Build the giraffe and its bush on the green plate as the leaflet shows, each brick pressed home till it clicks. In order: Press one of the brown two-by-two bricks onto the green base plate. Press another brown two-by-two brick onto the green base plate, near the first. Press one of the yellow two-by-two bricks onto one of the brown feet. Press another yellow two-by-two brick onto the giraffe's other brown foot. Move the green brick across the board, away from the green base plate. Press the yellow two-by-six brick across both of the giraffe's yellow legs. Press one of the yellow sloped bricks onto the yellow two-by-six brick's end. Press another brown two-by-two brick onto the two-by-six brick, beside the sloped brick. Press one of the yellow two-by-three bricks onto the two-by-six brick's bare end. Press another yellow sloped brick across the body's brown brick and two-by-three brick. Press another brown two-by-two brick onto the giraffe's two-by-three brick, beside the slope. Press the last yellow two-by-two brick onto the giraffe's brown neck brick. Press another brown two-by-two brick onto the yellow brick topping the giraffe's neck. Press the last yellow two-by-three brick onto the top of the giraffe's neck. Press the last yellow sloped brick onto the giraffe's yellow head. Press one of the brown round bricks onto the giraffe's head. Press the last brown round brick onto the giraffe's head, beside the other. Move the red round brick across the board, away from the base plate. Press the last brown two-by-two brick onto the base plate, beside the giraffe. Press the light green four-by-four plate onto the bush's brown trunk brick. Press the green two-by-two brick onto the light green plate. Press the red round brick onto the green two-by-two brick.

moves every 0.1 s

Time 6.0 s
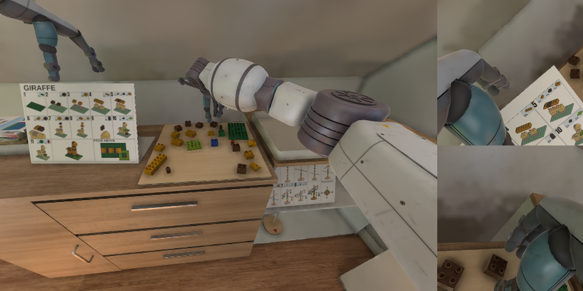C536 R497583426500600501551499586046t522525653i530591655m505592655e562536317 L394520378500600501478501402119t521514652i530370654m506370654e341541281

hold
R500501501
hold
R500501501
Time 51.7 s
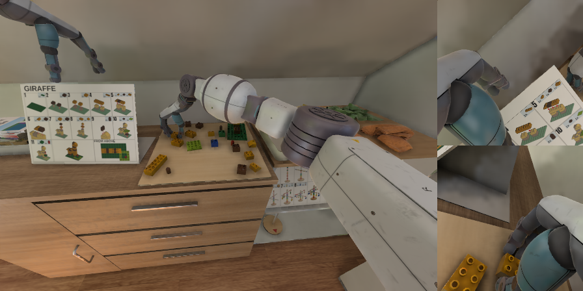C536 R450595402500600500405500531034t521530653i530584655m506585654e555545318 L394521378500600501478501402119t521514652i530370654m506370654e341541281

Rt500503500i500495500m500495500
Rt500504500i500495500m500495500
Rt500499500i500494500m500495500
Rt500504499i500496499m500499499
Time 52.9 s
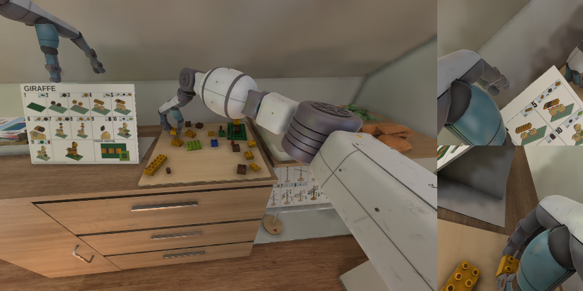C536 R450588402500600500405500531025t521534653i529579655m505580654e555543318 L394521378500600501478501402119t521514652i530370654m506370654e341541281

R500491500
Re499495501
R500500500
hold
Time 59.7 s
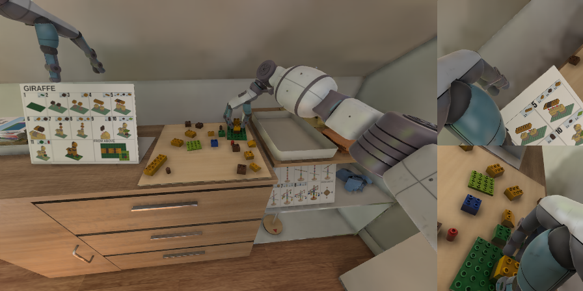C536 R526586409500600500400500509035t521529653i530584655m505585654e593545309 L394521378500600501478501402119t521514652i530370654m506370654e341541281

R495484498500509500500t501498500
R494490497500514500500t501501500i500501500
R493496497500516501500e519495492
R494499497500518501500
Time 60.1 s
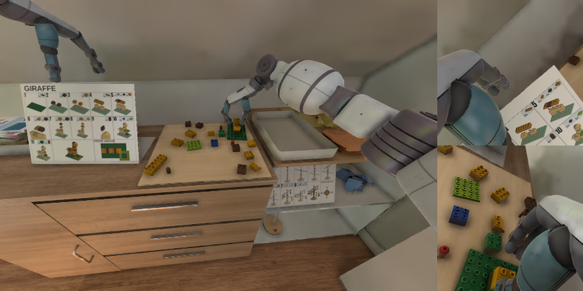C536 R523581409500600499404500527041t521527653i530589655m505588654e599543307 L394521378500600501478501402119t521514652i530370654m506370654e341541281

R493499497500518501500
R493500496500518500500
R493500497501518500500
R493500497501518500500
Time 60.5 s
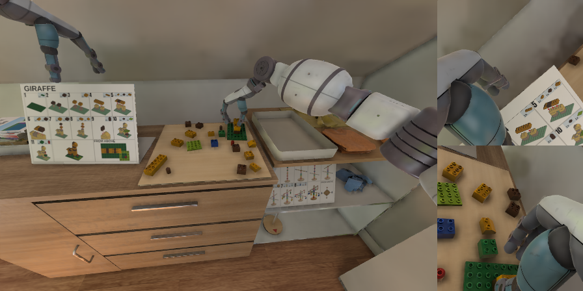C536 R520581407500600499414500551040t522528653i530588655m505588654e605541304 L394521378500600501478501402119t521514652i530370654m506370654e341541281

R492501496500517501500e511490494
R492500497500517501500
R493500497501518500500
R492501497501518500500
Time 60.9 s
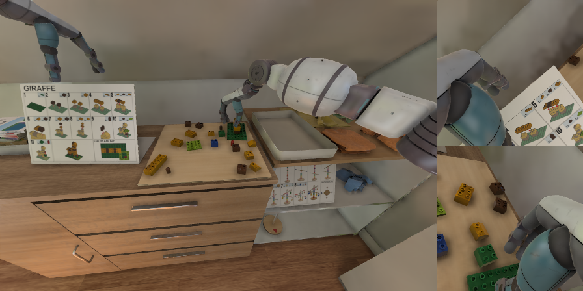C536 R518581406499600499428500569040t522528653i530588655m505588654e609536302 L394521378500600501478501402119t521514652i530370654m506370654e341541281

R493501497500518500500
R493501497500518500500
R493501497500518500500e498486500
R492500497501518500500e496484501
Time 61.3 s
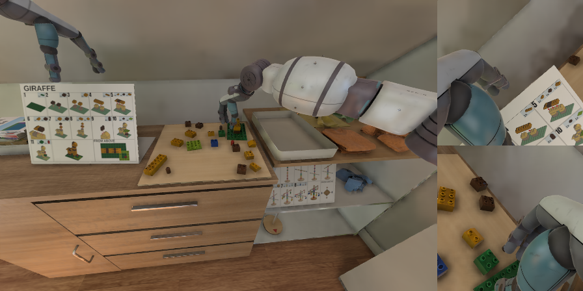C536 R514582405499600499452500588040t522528653i530588655m505588654e609532301 L394521378500600501478501402119t521514652i530370654m506370654e341541281

R492501497501518500500
R492501497500517500500
R493501497500517500500
R493503497500517499500
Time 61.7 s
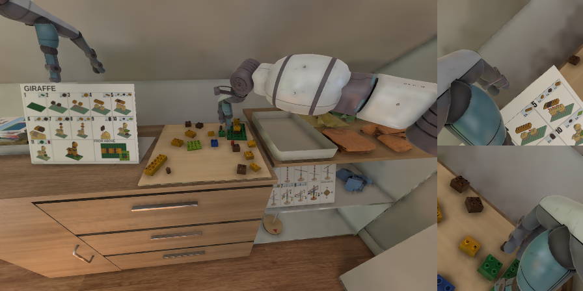C536 R511582404499600500476500597040t522528653i530588655m505588654e606528302 L394521378500600501478501402119t521514652i530370654m506370654e341541281

R494504497500516499500
R495502498500510500500
hold
hold
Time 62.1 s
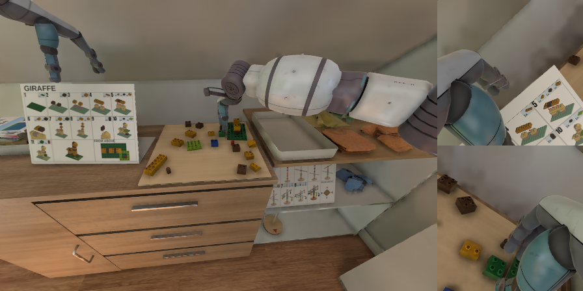C536 R509583403499600500491500600040t522528653i530588655m505588654e603527304 L394521378500600501478501402119t521514652i530370654m506370654e341541281

hold
hold
R495507504500500499500e492499504
R491514508e488502506
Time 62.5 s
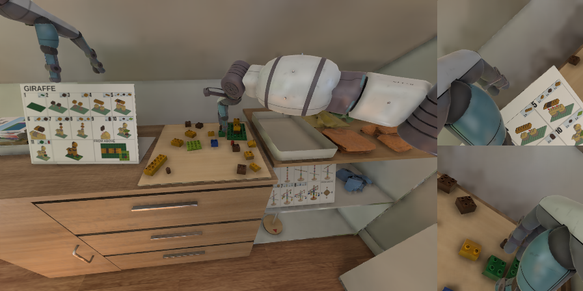C536 R509584404500600500491500600040t522528653i530588655m505588654e602527304 L394521378500600501478501402119t521514652i530370654m506370654e341541281

R491519507
R495519504
R499517502
R500514500
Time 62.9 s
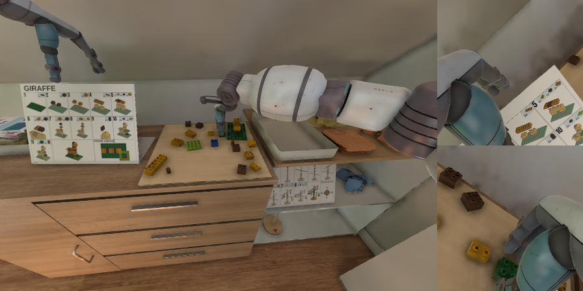C536 R506592406500600500491500600040t522528653i530588655m505588654e599530306 L394521378500600501478501402119t521514652i530370654m506370654e341541281

R500508499
hold
hold
hold
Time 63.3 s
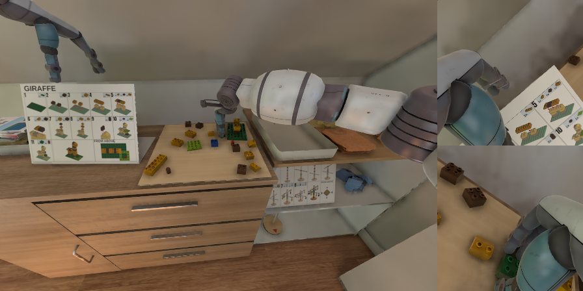C536 R506594405500600500491500600040t522528653i530588655m505588654e599532306 L394521378500600501478501402119t521514652i530370654m506370654e341541281

hold
hold
hold
R501500500
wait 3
Rt500503500i500496500m500497500
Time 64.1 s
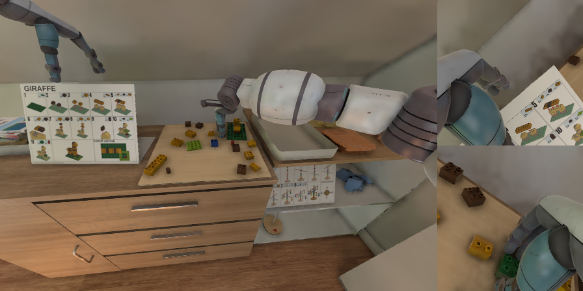C536 R507594405500600500491500600040t522528653i530588655m505588654e600532306 L394521378500600501478501402119t521514652i530370654m506370654e341541281

Rt500505500i500494500m500496500
Rm500496500
Rt500504500i500494500m500496500
Rt500503500i500494500m500496500
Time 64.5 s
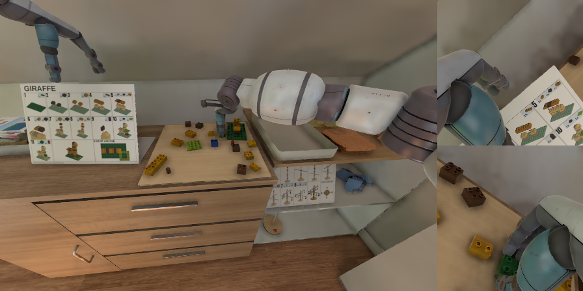C536 R507594405500600500491500600031t522532653i530582655m505584654e600532306 L394521378500600501478501402119t521514652i530370654m506370654e341541281

Rt500498500i500499499m500496500
Rt499500500i500498499m501500500
Rt501512498i500492498m500498499
Rt502524494i500485496m500495498
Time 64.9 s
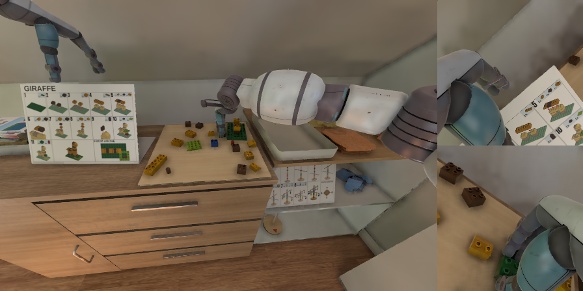C536 R507594405500600500491500600029t521532653i530580654m506582654e599532306 L394521378500600501478501402119t521514652i530370654m506370654e341541281

Rt503531490i500480494m500491497
R500497500
R500491500t503529490i499479493m501490496
R500485500
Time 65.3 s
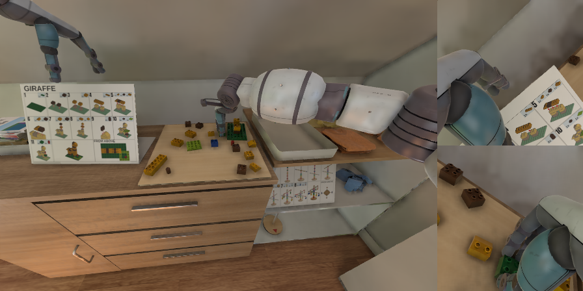C536 R507592405500600500491500600026t521535653i531580655m506582654e600531306 L394521378500600501478501402119t521514652i530370654m506370654e341541281

R500480500e498487500
R500483500
R500491500
hold
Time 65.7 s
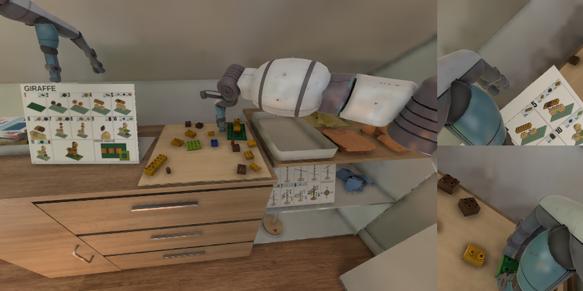C536 R507586405500600500491500600026t521534653i530580655m506581654e599527306 L394521378500600501478501402119t521514652i530370654m506370654e341541281

hold
hold
R497492484500503500500
R495485466500506500500
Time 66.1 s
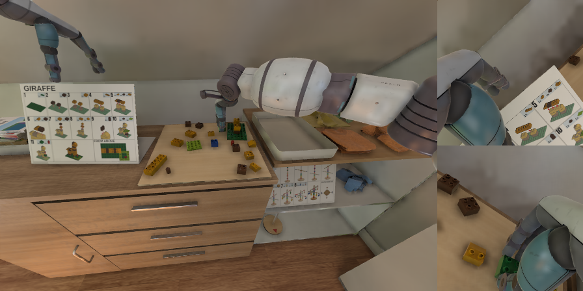C536 R506585403500600500492500600026t521534653i530580655m506581654e600527305 L394521378500600501478501402119t521514652i530370654m506370654e341541280

R493484454500509500500e511482492
R492490448499510500500e509484493
R492497446499510499500t504529491e507486494
R492504447499510499500e505492496
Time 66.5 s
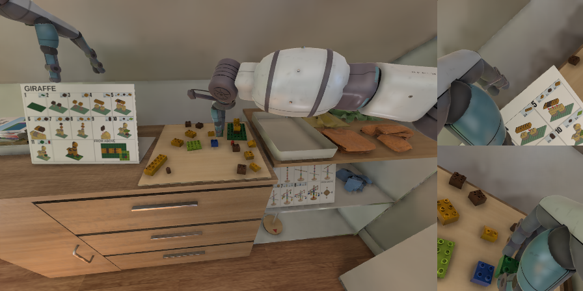C536 R503580383500600501506499600026t521534653i530580655m506581654e605521302 L394521378500600501478501402119t521514652i530370654m506370654e341541281

R492511449499510500500e500497499
R493518453499510500500e499502501
R495526465499508499500e495508504
R497529480498505499500e497511504
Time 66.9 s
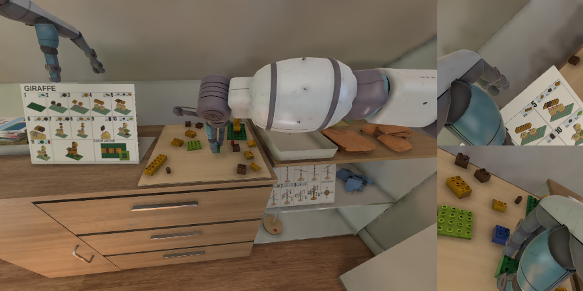C536 R500587364500600501519499598026t522534653i530579655m506581654e605522302 L394521378500600501478501402119t521514652i530370654m506370654e341542281

R499519492
hold
hold
R500500500
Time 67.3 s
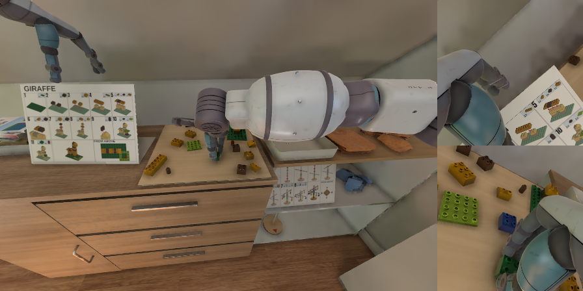C536 R500592362500600499521501598026t522534653i530579655m506581654e604524303 L394521378500600501478501402119t521514652i530370654m506370654e341541281

hold
hold
R499501500
hold
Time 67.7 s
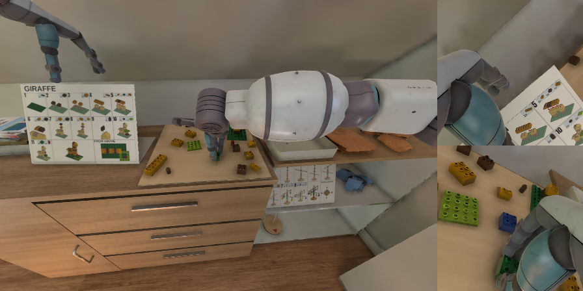C536 R499593362500600499521501598026t522534653i530579655m506581654e604524303 L394521378500600501478501402119t521514652i530370654m506370654e341541281

hold
hold
R500501500
R500503500
R500505500
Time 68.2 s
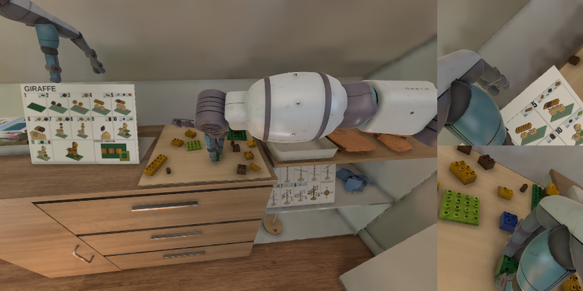C536 R499593362500600499521501598026t522534653i530579655m506581654e604524303 L394521378500600501478501402119t521514652i530370654m506370654e341541281

R500505500t505530490m500490497
R500505500
R500500500
hold
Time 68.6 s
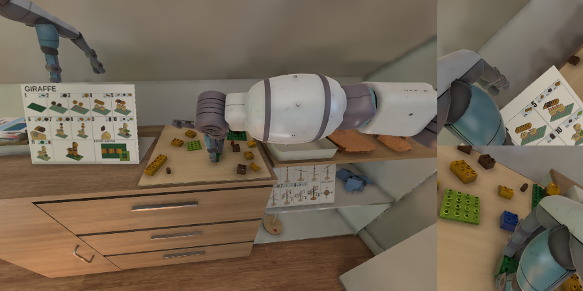C536 R499594362500600499521501598025t522534653i530579655m506581654e604525303 L394521378500600501478501402119t521514652i530370654m506370654e341542281

hold
hold
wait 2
R500501501t502517496i500488497m500495499
R500502501t500502500i500499500m500499500
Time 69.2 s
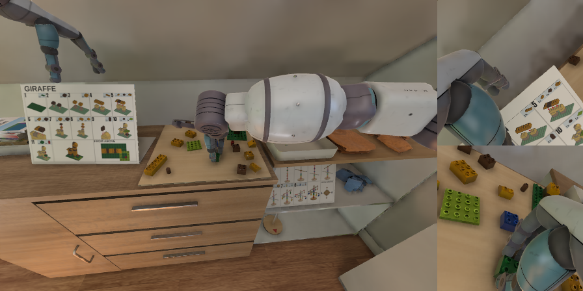C536 R499594362500600499521501598026t523533653i530580655m506581654e604525303 L394521378500600501478501402119t521514652i530370654m506370654e341542281

Rt500499500i500501500m500501500
R500501500
Rt500500499i500501500m500501500
R500499500i500501500m500501500
R500493500t500496500i500505500m500505500
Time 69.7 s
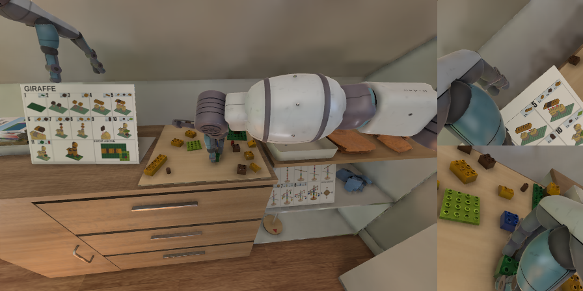C536 R499594362500600499521501598031t522531653i530582655m506583654e604525303 L394521378500600501478501402119t521514652i530370654m506370654e341541281

R499487500t500494500i500508500m500508500
R493483499500495500500t499495501m500505500
R486483498500490500500t499499500i500503500
R481488497500486500500e498492500
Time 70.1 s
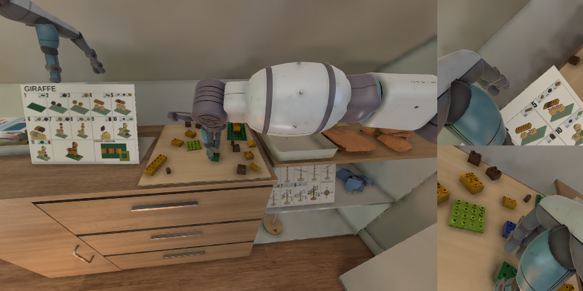C536 R495587362500600499512501599042t522526653i530589655m506588654e604522303 L394521378500600501478501402119t521514652i530370654m506370654e341541281

R478494497500483500500
R477497496500481500500
R477498496500481501500
R477498497500481501500e497503502
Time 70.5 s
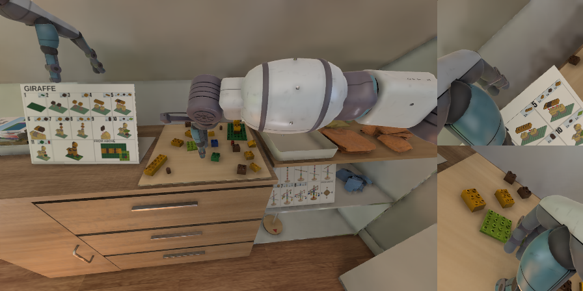C536 R486585360501600499485501599041t521527653i530589655m506588654e602522304 L394521378500600501478501402119t521514652i530370654m506370654e341541281

R477499497500481501500e497502502
R476499497500481501500
R476499497500481501500
R476499497500481501500
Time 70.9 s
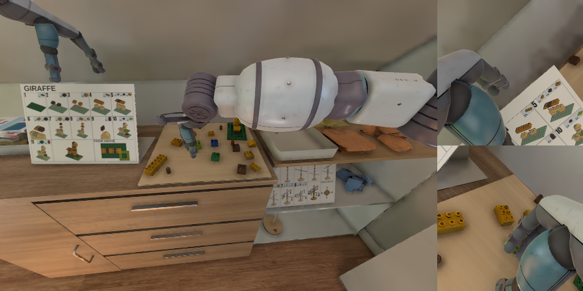C536 R475585359501600500458500591041t521527653i530589655m506588654e599523305 L394521378500600501478501402119t521514652i530370654m506370654e341541281

R477499497500481501500
R477499497500481501500e492503504
R477499496500481501500
R477499497500482501500
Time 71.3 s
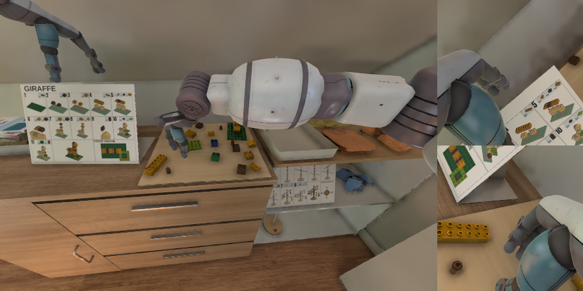C536 R465584358500600500434500576041t521527653i530589655m506588654e595525307 L394521378500600501478501402119t521514652i530370654m506370654e341541281

R477500497500482501500
R477500497500481500500
R476499497500481500500
R476498497500481501500e482507507
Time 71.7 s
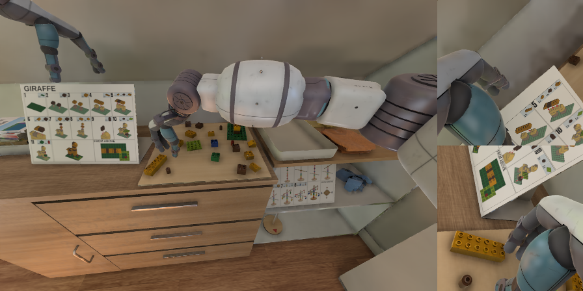C536 R455584357500600500416500555041t521527653i530589655m506588654e589528310 L394521378500600501478501402119t521514652i530370654m506370654e341541281

R476500497500482501500
R478501497500482500500
R480503497499484500500
R487502498499490501500
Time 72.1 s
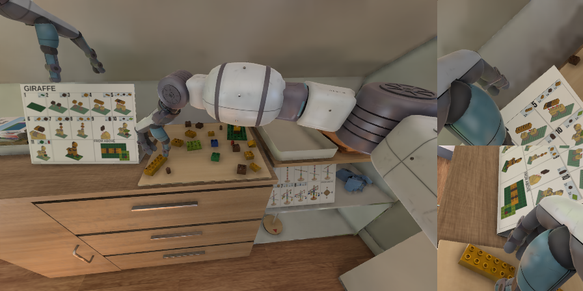C536 R446584356500600500406500533041t521527653i530589655m506588654e581532313 L394521378500600501478501402119t521514652i530370654m506370654e341541281

hold
R500499500
hold
hold
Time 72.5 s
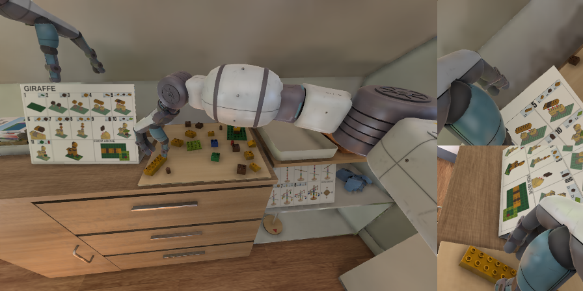C536 R446584356499600500405499532041t521527653i530589655m506588654e579534314 L394521378500600501478501402119t521514652i530370654m506370654e341541281

hold
R496512500501499499500
R493523499e493508502
R494526498500499499500e493510502
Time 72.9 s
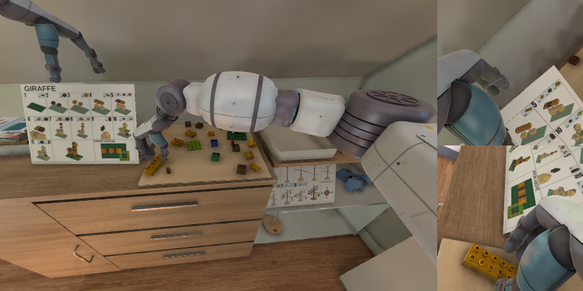C536 R444591355500600500405500531041t521527653i530589655m506588654e578536314 L394521378500600501478501402119t521514652i530370654m506370654e341542281

R498520500e497509501
R500512500e501507500
Re500502500
hold
